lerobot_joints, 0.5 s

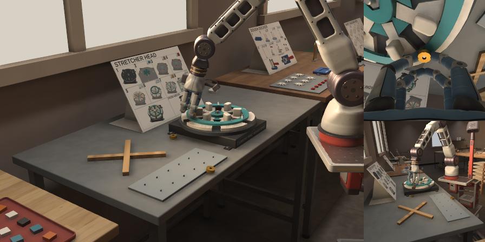R joints 3 24 112 -4 30 -79, 856 -35 93, 25 -5 -97, 18 98 0, 20, tips 18 -18 146, 18 18 146, -18 5 141, -18 -5 141. Torso joints 373. Base. Camera 771 1427 584, 7 -94 -34, -100 -7 -2
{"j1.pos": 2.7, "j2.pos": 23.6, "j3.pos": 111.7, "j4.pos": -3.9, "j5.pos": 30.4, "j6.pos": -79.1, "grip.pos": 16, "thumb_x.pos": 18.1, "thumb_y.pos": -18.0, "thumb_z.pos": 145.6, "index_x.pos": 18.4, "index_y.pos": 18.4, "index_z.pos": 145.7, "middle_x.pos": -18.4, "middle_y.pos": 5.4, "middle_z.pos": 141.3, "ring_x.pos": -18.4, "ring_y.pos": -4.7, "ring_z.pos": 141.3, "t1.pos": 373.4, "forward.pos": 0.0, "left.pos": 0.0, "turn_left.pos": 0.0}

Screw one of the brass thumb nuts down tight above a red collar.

{"j1.pos": 2.0, "j2.pos": 23.9, "j3.pos": 111.2, "j4.pos": -7.8, "j5.pos": 31.6, "j6.pos": -66.4, "grip.pos": 5, "thumb_x.pos": 18.3, "thumb_y.pos": 7.7, "thumb_z.pos": 132.9, "index_x.pos": 18.4, "index_y.pos": -17.5, "index_z.pos": 126.1, "middle_x.pos": -18.4, "middle_y.pos": -16.0, "middle_z.pos": 128.7, "ring_x.pos": -18.4, "ring_y.pos": 16.7, "ring_z.pos": 128.7, "t1.pos": 373.4, "forward.pos": 0.1, "left.pos": 0.1, "turn_left.pos": 0.0}
